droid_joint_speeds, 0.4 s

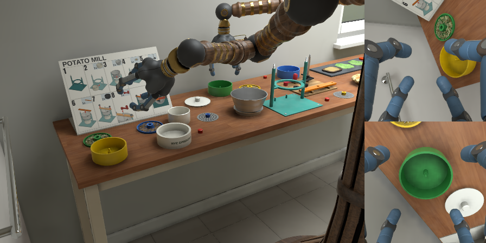R joints 40 80 -94 84 80 -85 -46, 766 -238 132, -1 0 -100, 0 100 0, 145, tips 0 -83 179, 83 0 179, 0 82 179, -82 0 179. L joints -44 64 107 145 -5 -94 -19, 575 464 246, 80 22 -55, -5 -90 -43, 77, tips 0 54 179, 43 0 179, 0 -43 179, -43 0 179. Torso joints 441. Base. Camera -348 1081 642, 67 -61 -42, -69 -73 -4

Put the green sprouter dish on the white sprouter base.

[-0.10, -0.08, -0.04, -0.13, -0.06, 0.07, -0.01, 0.26, 0.000, 0.000, 0.000, 0.000, 0.000, 0.000, 0.000, 0.000, 0.000, 0.000, 0.000, 0.000, 0.52, -0.20, -0.13, -0.34, 0.37, -0.72, -0.20, 0.77, 0.000, -0.041, -0.002, -0.021, 0.000, -0.002, 0.000, 0.021, -0.002, 0.021, 0.000, -0.002, 0.001, 0.000, 0.000, 0.000]
